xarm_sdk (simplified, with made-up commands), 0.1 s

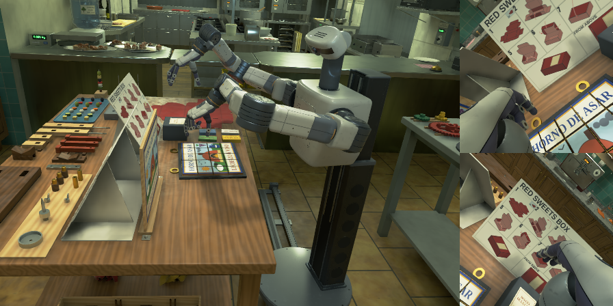R 534 -324 279, 0 0 -100, 100 0 0, 96, tips 15 -12 123, 21 106 124, 4 106 125, -13 107 122, -28 104 102. L 510 -117 134, -1 1 -100, -99 16 1, 41, tips 15 -8 124, 15 -86 125, 6 -44 74, -10 -40 66, -21 -39 59. Base. Camera 718 1161 667, -24 -87 -43, -97 23 6
right.set_servo_cartesian([534.4, -324.0, 279.1, -180.0, 0.0, 90.0])
right.set_gripper_position(850)
right.move_thumb(14.9, -12.0, 123.1)
right.move_index(21.1, 105.6, 124.2)
right.move_middle(3.9, 106.3, 125.3)
right.move_ring(-12.5, 106.7, 121.6)
right.move_little(-28.1, 104.4, 102.2)
left.set_servo_cartesian([510.1, -116.6, 134.2, 179.4, 0.3, -99.1])
left.set_gripper_position(367)
left.move_thumb(14.9, -8.2, 124.4)
left.move_index(15.3, -85.6, 125.3)
left.move_middle(6.2, -43.8, 74.2)
left.move_ring(-9.6, -40.4, 65.9)
left.move_little(-21.5, -39.0, 59.4)
base.move(0.0, 0.0, 0.0)

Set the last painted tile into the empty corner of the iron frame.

right.set_servo_cartesian([534.4, -323.8, 279.0, -180.0, 0.0, 90.0])
left.set_servo_cartesian([529.7, -123.8, 159.2, 180.1, -0.1, -100.0])
left.set_gripper_position(371)
left.move_thumb(15.0, -8.3, 124.4)
left.move_index(14.6, -86.0, 125.8)
left.move_middle(6.0, -43.7, 73.6)
left.move_ring(-9.7, -40.5, 65.5)
left.move_little(-21.3, -39.0, 58.9)
base.move(0.0, 0.2, 0.0)
